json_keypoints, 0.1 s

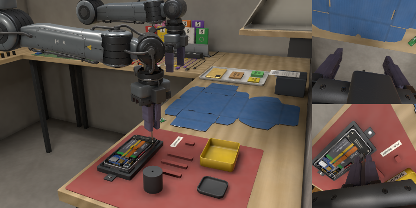R 423 -116 75, 0 0 -100, 48 88 0, 12. L 330 260 140, 0 0 -100, 0 -100 0, 94. Base. Camera 765 -754 426, -42 83 -37, 89 45 -2
{"right": {"points": [423.2, -116.0, 195.2, 415.2, -129.8, 75.2, 430.5, -101.8, 75.2]}, "left": {"points": [330.3, 260.2, 260.2, 330.2, 203.1, 140.2, 330.2, 317.1, 140.1]}, "base": [0.0, 0.0, 0.000]}

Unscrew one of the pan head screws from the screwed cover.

{"right": {"points": [422.0, -116.9, 195.9, 414.3, -122.8, 75.9, 430.9, -111.2, 75.9]}, "left": {"points": [330.2, 260.1, 260.1, 330.1, 203.0, 140.1, 330.1, 317.0, 140.0]}}
